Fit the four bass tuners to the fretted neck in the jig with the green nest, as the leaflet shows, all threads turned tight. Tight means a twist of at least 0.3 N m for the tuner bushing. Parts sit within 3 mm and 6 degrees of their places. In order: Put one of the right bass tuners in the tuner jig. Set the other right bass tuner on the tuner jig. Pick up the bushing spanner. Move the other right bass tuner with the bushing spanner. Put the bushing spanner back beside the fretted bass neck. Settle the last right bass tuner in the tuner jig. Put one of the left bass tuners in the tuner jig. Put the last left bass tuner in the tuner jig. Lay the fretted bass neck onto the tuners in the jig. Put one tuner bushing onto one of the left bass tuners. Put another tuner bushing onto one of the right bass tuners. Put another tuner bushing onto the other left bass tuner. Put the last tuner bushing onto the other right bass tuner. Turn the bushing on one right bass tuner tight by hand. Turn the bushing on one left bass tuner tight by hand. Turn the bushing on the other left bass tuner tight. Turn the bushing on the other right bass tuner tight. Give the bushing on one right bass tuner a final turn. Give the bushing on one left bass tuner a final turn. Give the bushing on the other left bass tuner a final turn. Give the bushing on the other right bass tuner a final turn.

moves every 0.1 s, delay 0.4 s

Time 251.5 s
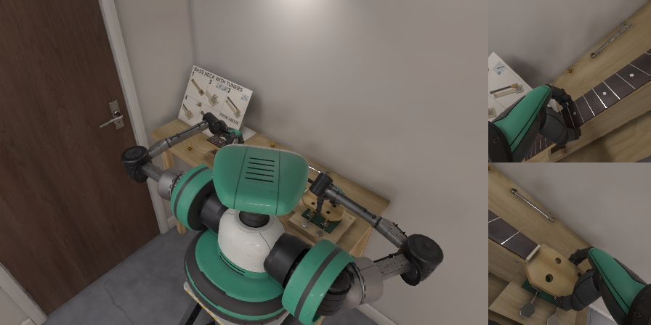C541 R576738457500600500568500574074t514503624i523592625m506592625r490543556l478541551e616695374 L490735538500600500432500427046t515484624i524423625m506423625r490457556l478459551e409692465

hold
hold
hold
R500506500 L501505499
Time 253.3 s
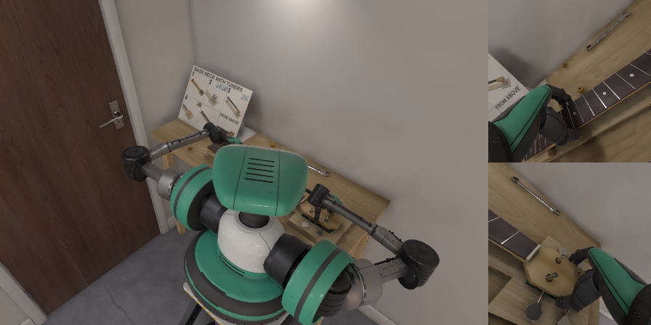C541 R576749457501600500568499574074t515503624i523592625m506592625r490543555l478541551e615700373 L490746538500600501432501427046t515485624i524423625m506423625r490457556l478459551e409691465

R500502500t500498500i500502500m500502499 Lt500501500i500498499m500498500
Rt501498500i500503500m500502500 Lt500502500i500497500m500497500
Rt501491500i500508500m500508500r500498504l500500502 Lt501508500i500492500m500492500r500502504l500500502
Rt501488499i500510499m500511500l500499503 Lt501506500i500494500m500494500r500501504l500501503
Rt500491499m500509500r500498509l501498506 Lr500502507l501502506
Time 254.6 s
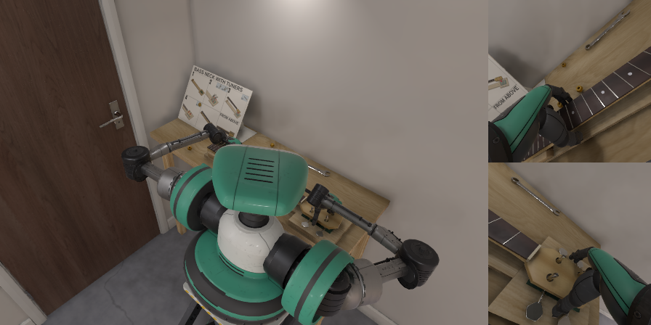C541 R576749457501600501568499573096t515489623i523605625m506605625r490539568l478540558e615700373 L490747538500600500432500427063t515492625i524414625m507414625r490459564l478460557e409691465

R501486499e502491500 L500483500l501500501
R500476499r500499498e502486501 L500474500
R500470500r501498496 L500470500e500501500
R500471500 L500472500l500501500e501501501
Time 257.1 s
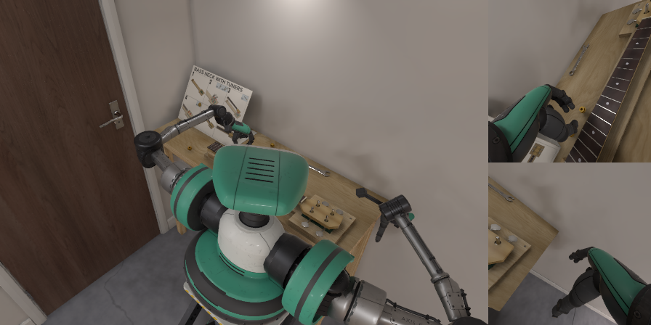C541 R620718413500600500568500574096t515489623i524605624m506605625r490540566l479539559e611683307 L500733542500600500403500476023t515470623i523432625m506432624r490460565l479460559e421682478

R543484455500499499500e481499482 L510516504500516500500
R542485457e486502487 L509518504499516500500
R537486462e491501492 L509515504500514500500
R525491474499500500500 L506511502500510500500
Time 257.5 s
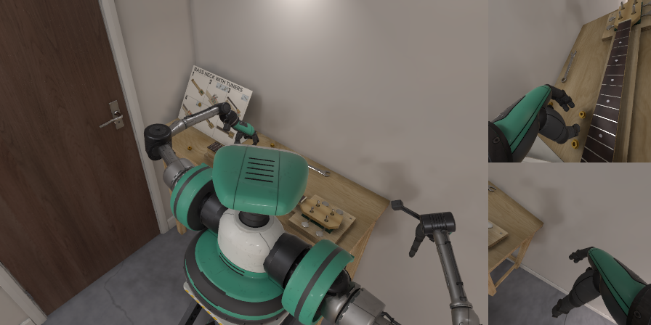C541 R640710393499600500568500574096t515489623i524605624m506605625r490540566l479539559e600681295 L505736544500600500400500501035t515478624i523428626m506428625r490460566l479460559e429679483

R513495487 L503505501
hold
R501499499 L500500501500500500500
hold
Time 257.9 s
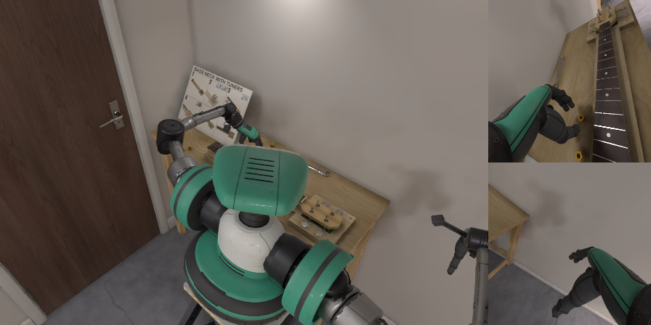C541 R654705379500600500567500574096t515489623i524605624m506605625r490540566l479539559e596681291 L509742546500600500402500519035t515478624i523428626m506428625r490460566l479460559e438679488

R500500500
hold
hold
hold
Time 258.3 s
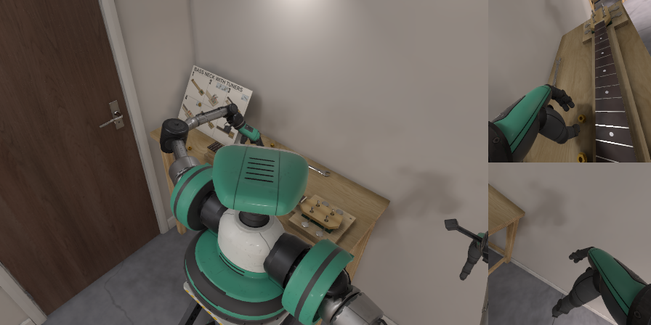C541 R656705377500600500567500574096t515489623i524605624m506605625r490540566l479539559e596681291 L509743546500600500402500521035t515478624i523428626m506428625r490460566l479460559e439679488

hold
L501507500500488500500
L502516499501477500500
L502522499501471500500
L502522499501473499500
L502520500500481499500
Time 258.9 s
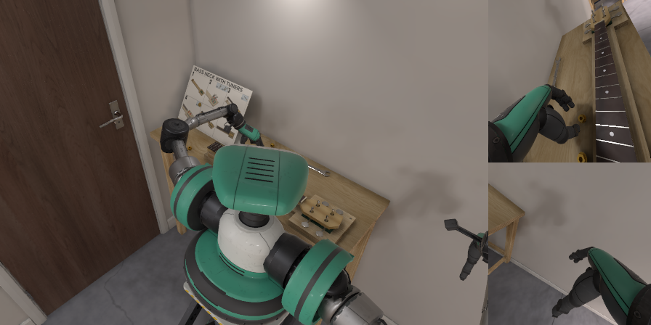C541 R656705377500600500567500574096t515489623i524605624m506605625r490540566l479539559e596681291 L509743546500600500402500520035t515478624i523428626m506428625r490460566l479460559e438679488

L501519499500491499500
L501515500
L500512500
hold
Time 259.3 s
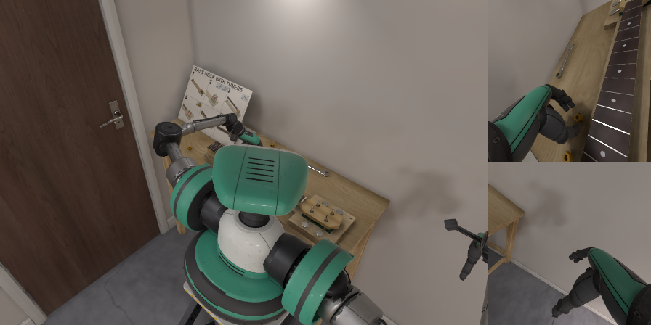C541 R656705377500600500567500574096t515489623i524605624m506605625r490540566l479539559e596681291 L510751546500600500401500483035t515478624i523428626m506428625r490460566l479460559e432681485

hold
L499504500500500501500
Li501499500
Li501498500
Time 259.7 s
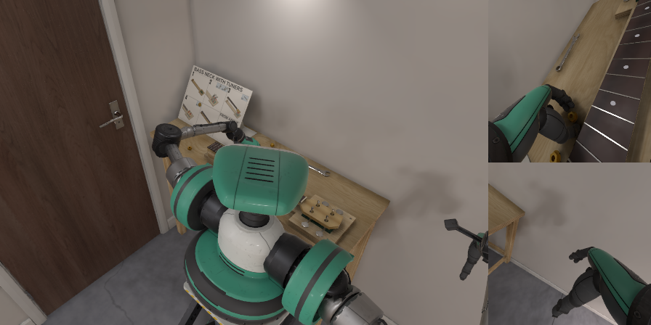C541 R656705377500600500567500574096t515489623i524605624m506605625r490540566l479539559e596681291 L510756546501600500402501479034t515478624i523429625m506428625r490460566l479460559e432682485

hold
hold
L498500499t500501501
L498496499
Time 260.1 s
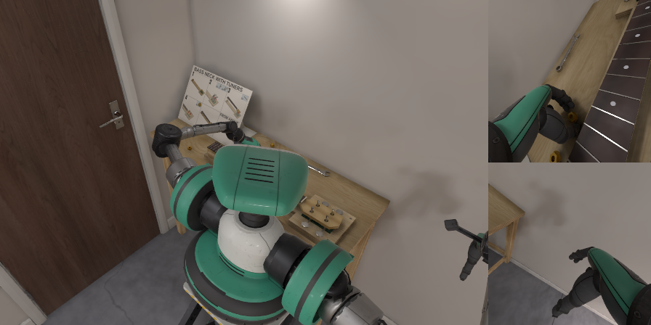C541 R656705377500600500567500574096t515489623i524605624m506605625r490540566l479539559e596681291 L510756546501600500402501479035t515478624i524429625m506428625r490460566l479460559e432682485

hold
L499496500
Li499501500
L500499500t500499499
hold
Lt500493499i500505500m500504500
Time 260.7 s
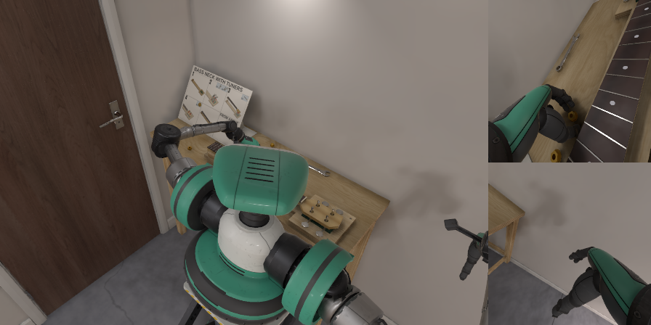C541 R656705377500600500567500574096t515489623i524605624m506605625r490540566l479539559e596681291 L510755546500600500402500479036t515479625i524427625m506428625r490460566l479460559e431682485

Lt500495500
Li500505500m500505500
Lt500497500i500505500m500505500
Lt500497500i500505500
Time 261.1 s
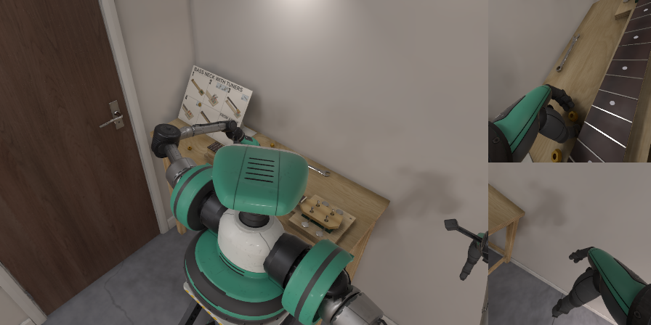C541 R656705377500600500567500574096t515489623i524605624m506605625r490540566l479539559e596681291 L510755546500600500402500479035t515478624i523428625m506428625r490460566l479460559e431682485

Lt500496500i500505500m500505500
Lt500496500i500505500m500505500
Lt500496500i500505500m500505500
Lt499496500i500505500m500505500
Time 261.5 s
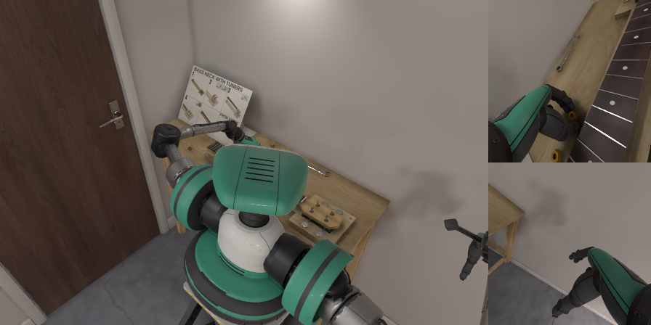C541 R656705377500600500567500574096t515489623i524605624m506605625r490540566l479539559e596681291 L510755546500600500402500479022t515472624i524436625m506435625r490460566l479460559e431682485

Lt499501500i500506500m499500500
Lt500493498i499503499m500503499
Lt502485495i499506497m500506497r500500497l500500498
Lt503480493i499505497m500508496
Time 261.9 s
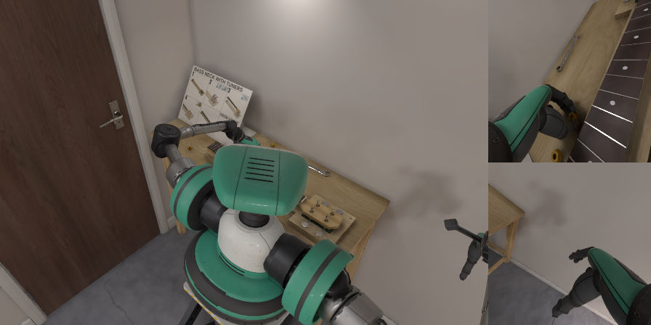C541 R656705377500600500567500574096t515489623i524605624m506605625r490540566l479539559e596681291 L510755546500600500402500479014t516469624i524440626m506439625r490460566l479460559e431682485

Lt502486496i499505498m500507497r500500497l501500497
Lt501487496i499505498m499508497r500500497
Li499506498r500500497l501499498
Lt500487496r500500497l500500498
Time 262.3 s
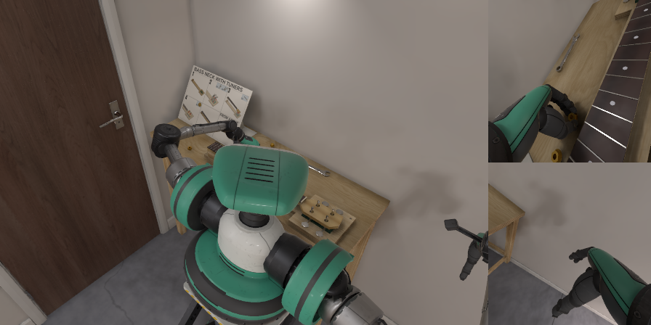C541 R656705377500600500567500574096t515489623i524605624m506605625r490540566l479539559e596681291 L510755546500600500402500479010t515467624i524443625m506440625r490460564l478460558e431682485

hold
Lr500499497l500500498
hold
hold
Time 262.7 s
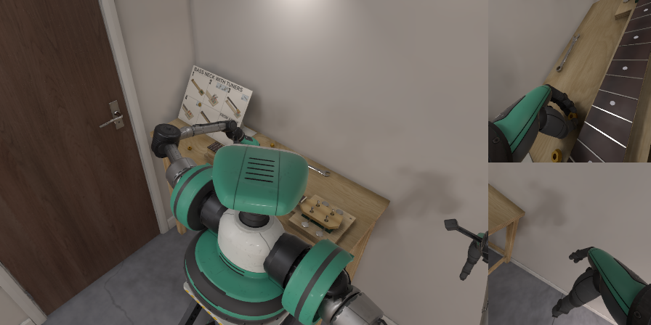C541 R656705377500600500567500574096t515489623i524605624m506605625r490540566l479539559e596681291 L510755546500600500402500479009t516466624i524443625m506440625r490460560l479460555e431682485

Lt499487496r499499498l500499498
hold
hold
L500481500m500508496r500498499l500499499
L501462499500499500500
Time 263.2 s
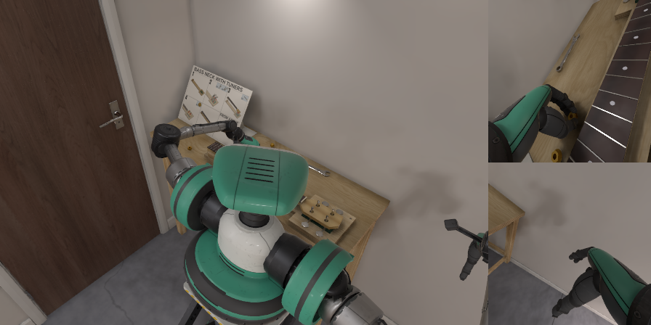C541 R656705377500600500567500574096t515489623i524605624m506605625r490540566l479539559e596681291 L510755546500600500402500479009t516466624i524443625m506440625r490459558l479460553e431682485

L507450493500496500500m500509496
L514453483500492500500t500486495
L526464468500485500500t500484494i498506498m500510495
L537477456500478500500t500482494m500511495
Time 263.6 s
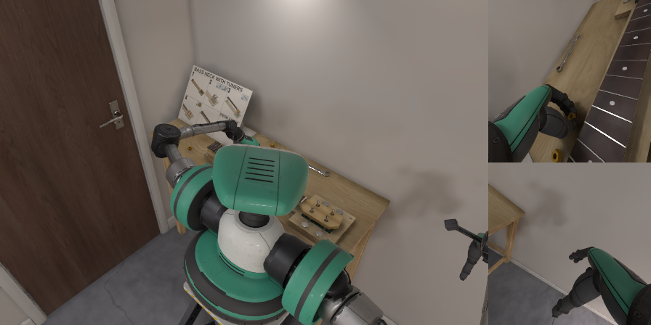C541 R656705377500600500567500574096t515489623i524605624m506605625r490540566l479539559e596681291 L510751546500600500402500479009t516466624i524444625m506440625r490458556l478458551e430681484

L543490448500475500500t500481493i498507497
L545496447500474500500
L545499446500473500500
L546499447500473500500e540479518
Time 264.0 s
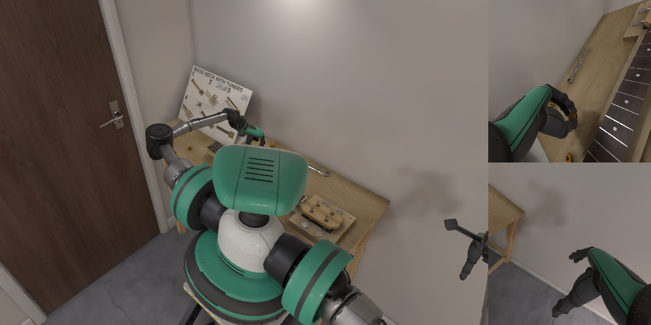C541 R656705377500600500567500574096t515489623i524605624m506605625r490540566l479539559e596681291 L517734537500600500407500464008t516466624i524444625m506440625r490457556l478458551e426680481

L546499447500473500500e554475520
L545499447500473500500e565474518
L545499446500473499500e577476512
L545500446500473499500e585478504
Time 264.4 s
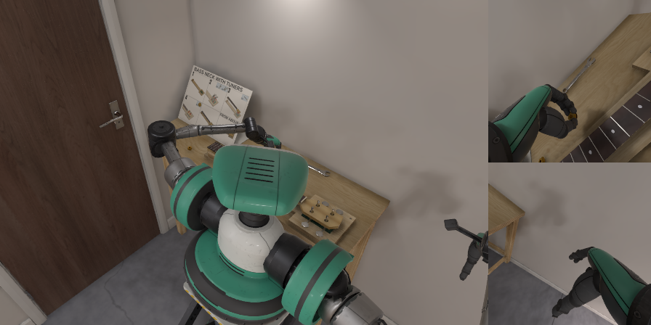C541 R656705377500600500567500574096t515489623i524605624m506605625r490540566l479539559e596681291 L535733515500600500425500434008t516465624i523444624m507440625r490457556l478458551e435675486

L544501446500473500500e589484495
L545499447500473500500e590491485
L546499446500473500500e587497476
L545499446500474500500i499506498m499512494e582503468
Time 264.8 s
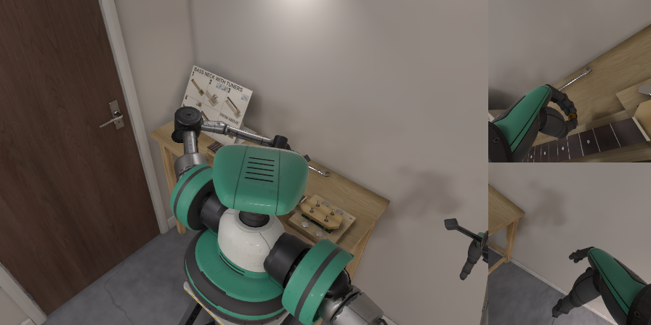C541 R656705377500600500567500574096t515489623i524605624m506605625r490540566l479539559e596681291 L553732494500600500454500411008t515465624i523444624m507440625r490457556l478458551e464665492

L543501448500475500500e573508462
L539500453500478499500e560510461
L526501468500485499500e541508469
L512501484500493500500
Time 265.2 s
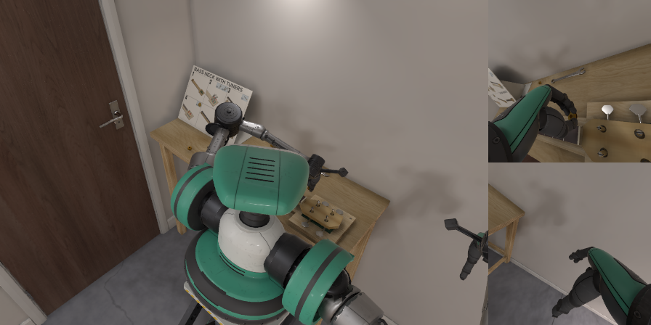C541 R656705377500600500567500574096t515489623i524605624m506605625r490540566l479539559e596681291 L572732473500600500490500400008t515465624i523444624m507440625r490457556l478458551e499663483

L503499496
L500500499500499499500t500485495i499505499m499511495
Lt500488496i499503499m499510495
hold
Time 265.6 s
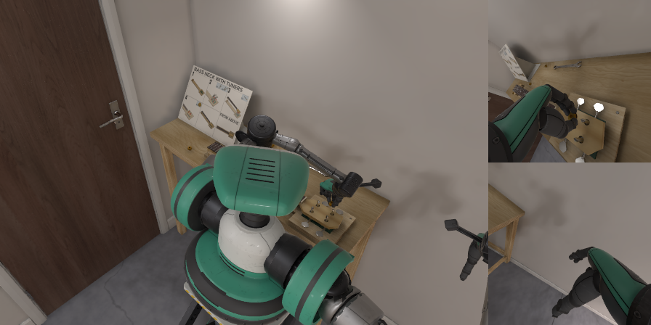C541 R656705377500600500567500574096t515489623i524605624m506605625r490540566l479539559e596681291 L585733457500600500517500401008t515465624i524444624m506440625r490457556l478458551e517666471

L500500500
hold
hold
hold
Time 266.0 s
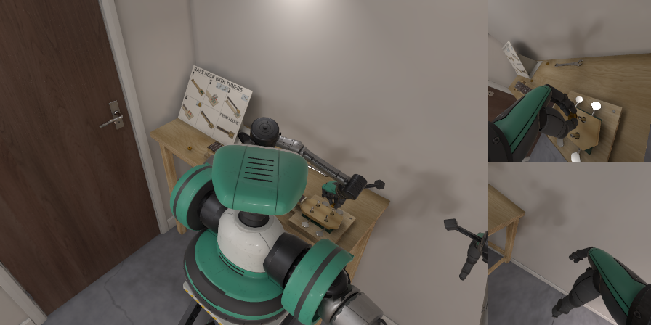C541 R656705377500600500567500574096t515489623i524605624m506605625r490540566l479539559e596681291 L585733456501600500519500402008t516466624i524444625m506440625r490457556l478458551e517666471

hold
L501504501500500501500
L502508502499500501500
L501509502
L500507501
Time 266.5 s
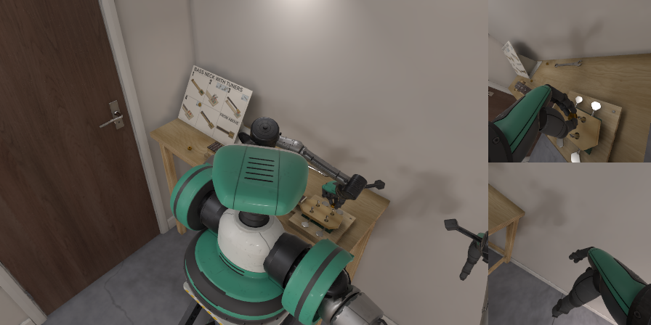C541 R656705377500600500567500574096t515489623i524605624m506605625r490540566l479539559e596681291 L585733456501600500518500402009t516466624i524444625m506440625r490457556l478458551e517666471

L500506500
L500506500
L500504500
L499502500
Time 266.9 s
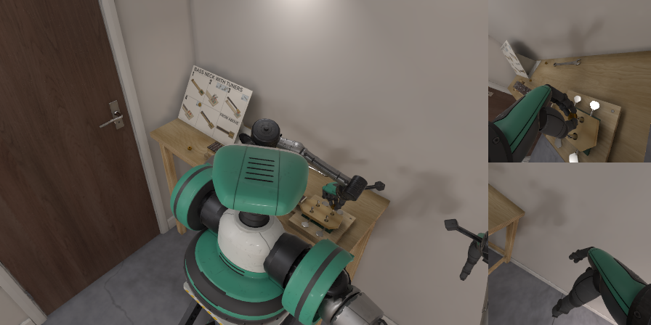C541 R656705377500600500567500574096t515489623i524605624m506605625r490540566l479539559e596681291 L586736457500600499518500402009t516466624i524444625m506440625r490457556l478458551e518668471

hold
hold
hold
hold
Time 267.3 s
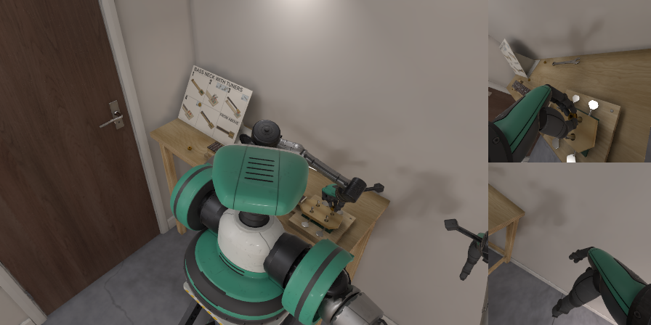C541 R656705377500600500567500574096t515489623i524605624m506605625r490540566l479539559e596681291 L586738457500600500518500402009t516466624i524444625m506440625r490457556l478458551e518669471

L499505500t498488496
L499510500
L499514499t498487496i499504499m500510495
L500513500t499485495i499505499m500511495
L499511500t499482494i499506498m500512494
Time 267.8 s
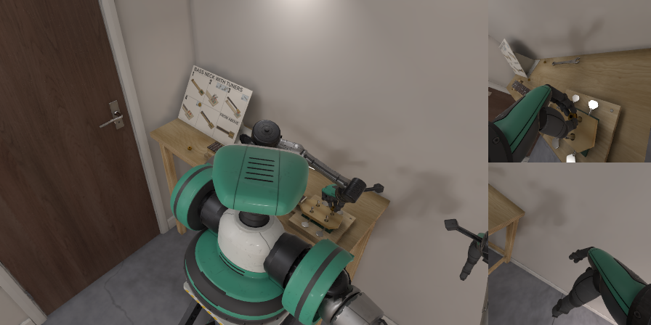C541 R656705377500600500567500574096t515489623i524605624m506605625r490540566l479539559e596681291 L586738457500600500518500402009t516466624i524444625m506440625r490457556l478458551e518669471

L499508500500504500500t499481493
L499504500500523500500t499488496i499502499m499510495e488491510
L499502500500544500500t499485495i499503499e475485520
L499501500499557500500t499483494i499503499m499511495
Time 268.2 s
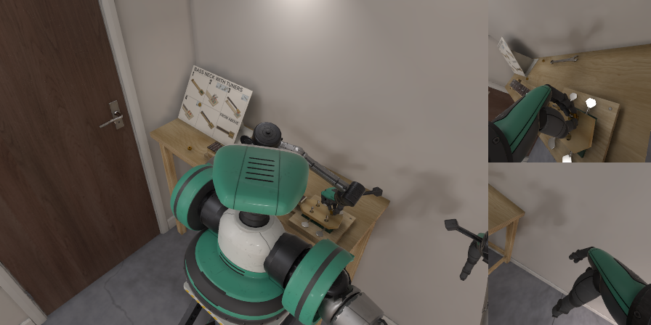C541 R656705377500600500567500574096t515489623i524605624m506605625r490540566l479539559e596681291 L586743457500600500518500402008t515466624i524444625m506440625r490457556l478458551e519672471

L498501500499560500500t500480492i499505498m500512494e458490529
L498502500499561500500
L498502500499560500500e456498524
L498502500499559500500t499481493m499511495
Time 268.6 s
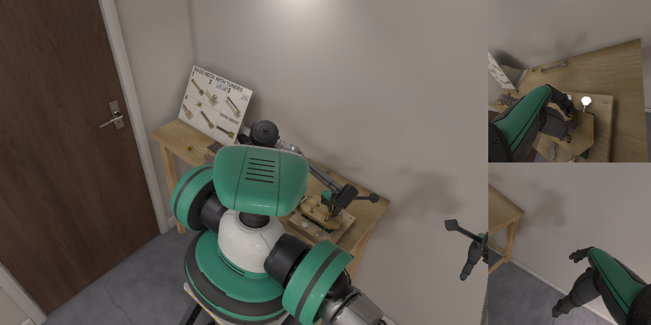C541 R656705377500600500567500574096t515489623i524605624m506605625r490540566l479539559e596681291 L586744457500600500479500402008t515466624i523444625m506441624r490457556l478458551e511668477

L498502500498558500500e468493512
L498502500498551500500
L498502501499542500500
L499502501499536500500
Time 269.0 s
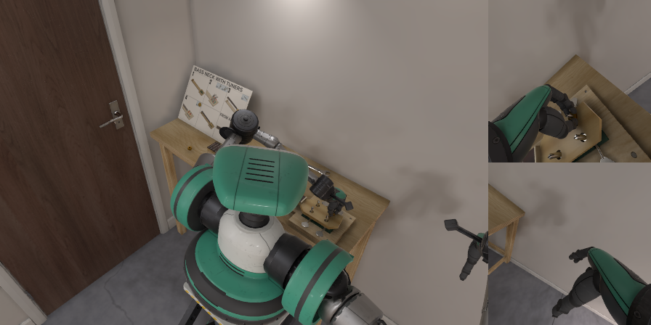C541 R656704377500600500567500574096t515489623i524605624m506605625r490540566l479539559e596681291 L586744456499600500414499449008t516466624i524445624m506441624r490457556l478458551e494667487

L499502501499536500500e492529509
L500502501499538500500e494548510
L500502501499540500500e500557506
L500502501499545500500e512554498
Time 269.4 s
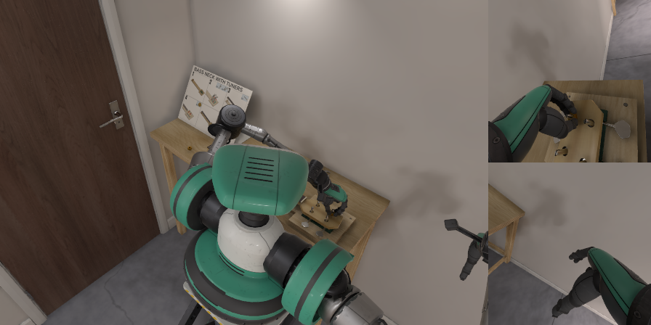C541 R656705377500600500567500574096t515489623i524605624m506605625r490540566l479539559e596681291 L586744456499600501401499513008t516466624i523444624m505441624r490457556l478458551e488666489

L500502501498552500500
L500502501498558500500
L501501501499560500500
L501501500499548500500
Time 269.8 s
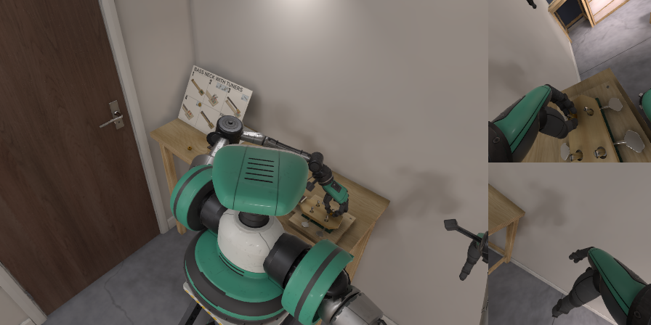C541 R656704377500600500567500574096t515489623i524605624m506605625r490540566l479539559e596681291 L585744457499600501426499567008t516466624i523444624m505441624r490457556l478458551e489686491

L501501500499526501500
hold
L500501500t497481493
hold
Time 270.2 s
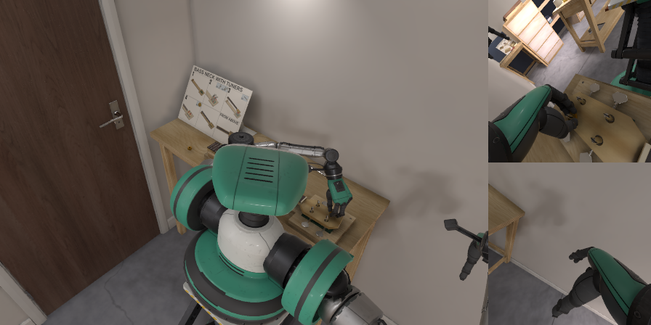C541 R656705377500600500567500574096t515489623i524605624m506605625r490540566l479539559e596681291 L585744457500600500486500599008t516466624i523444624m505441624r490457556l478458551e504693483

Lt498485495i499503499m500508496
Lt499495499i500501500m500503499
Lt500501500i500499500m500499500
Lt500501500i500499500
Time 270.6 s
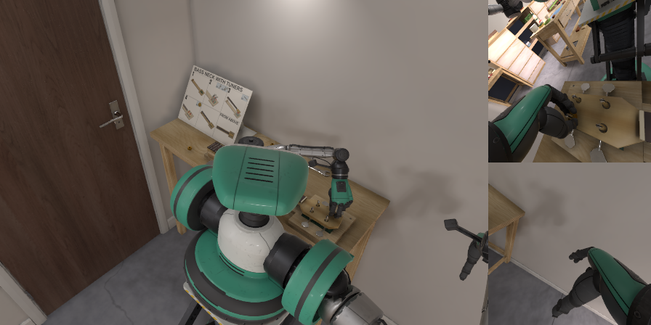C541 R656705377500600500567500574096t515489623i524605624m506605625r490540566l479539559e596681291 L585744457500600499499501600008t516466624i523444624m505441624r490457556l478458551e507693482

Lt500501500i500498500m500498500
Lt500502500i500497500m500497500
Lt500506500i500491500m500493500r500501501l500501501
Lt499512500i500485501m500489501r500501502l500500503
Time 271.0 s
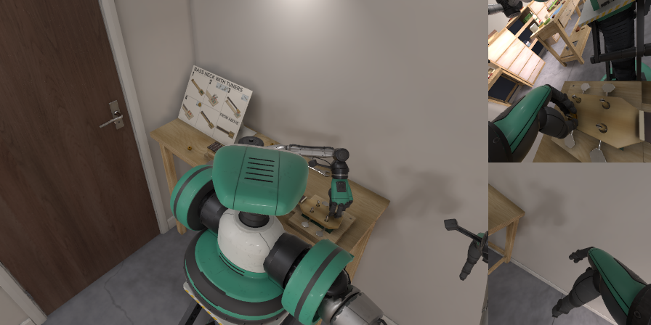C541 R656705377500600500567500574096t515489623i524605624m506605625r490540566l479539559e596681291 L585745457499600499499501600011t516468624i524444624m505440624r490457556l478458551e507693482

Lt499513500i500488501m501491501r500502506l500501504
L500500500t498512500r500501504l501502506
Lt499509500r500501507
Lr500501505l500501502
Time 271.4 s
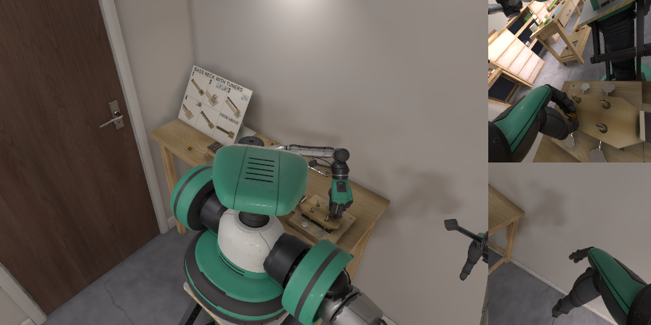C541 R656705377500600500567500574096t515489623i524605624m506605625r490540566l479539559e596681291 L585745457499600500499500600022t516472624i524435625m505433624r490458557l478459552e507693482

L499497501t500498500l500500502
L496482503500498500500t500495500m500498500e493489506
L490467508500494500500t500494500m500499500r500500501e484482512
L474469520501483500500e457484524
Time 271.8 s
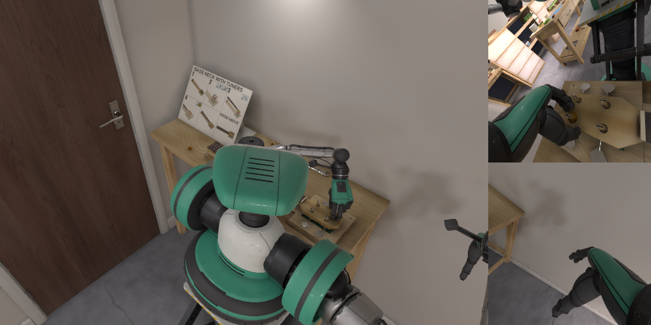C541 R656705377500600500567500574096t515489623i524605624m506605625r490540566l479539559e596681291 L585745457499600500499500600040t515484624i524428625m506429625r490460564l478461558e507693482

L457481532500472500500e433491530
L447493540500466500500e417496527
L445497542499465500500e415497517
L445500541500465500500e417497507
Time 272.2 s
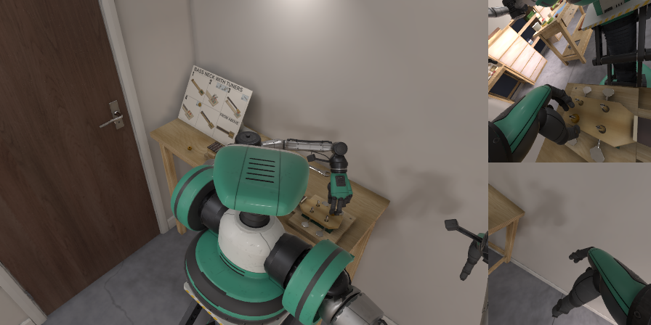C541 R656705377500600500567500574096t515489623i524605624m506605625r490540566l479539559e596681291 L581735460499600500489500599036t515479624i524428625m506427625r490460566l478460559e499688487

L446500540500465501500e419497498
L446499540500465501500e423496489
L446500540500465500500
L446499541500465500500
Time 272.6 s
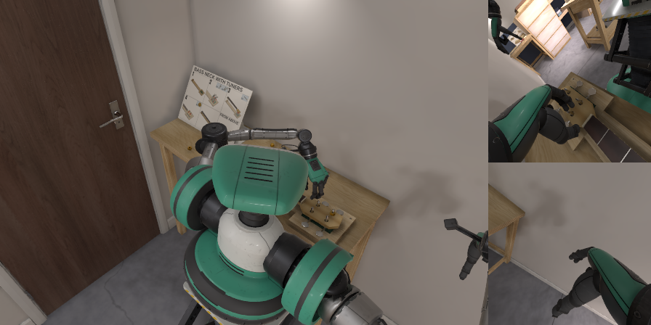C541 R656705377500600500567500574096t515489623i524605624m506605625r490540566l479539559e596681291 L559733476500600500444500583035t515478624i524428625m506427625r490460566l478460559e466686494

L445501540500465501500
L446499541500465501500
L447500540500465501500
L447500540500465501500
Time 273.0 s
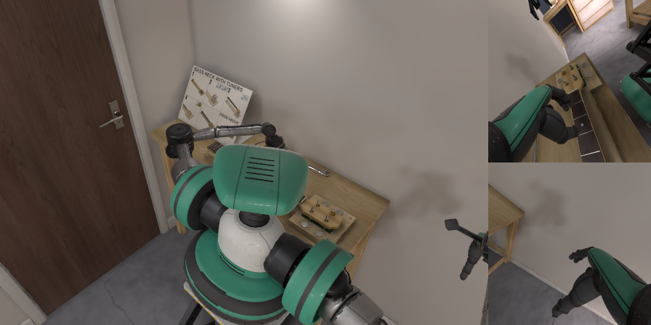C541 R656705377500600500567500574096t515489623i524605624m506605625r490540566l479539559e596681291 L537733492500600500411500546035t515478624i524428625m506427625r490460566l478460559e436685487

L446500540501465501500e465498468
L446499541501465501500e471500470
L446500541501465501500e477500472
L447499541501465500500e481499475
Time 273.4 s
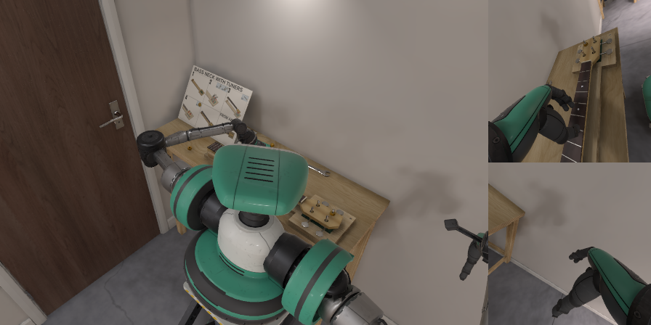C541 R656705377500600500567500574096t515489623i524605624m506605625r490540566l479539559e596681291 L516733509500600499400500498035t515478624i524428625m506427625r490460566l478460559e416684474

L446501541500465501500e486499480
L447499541500465501500
R500500500 L447500541501465501500
L447500541501465501500
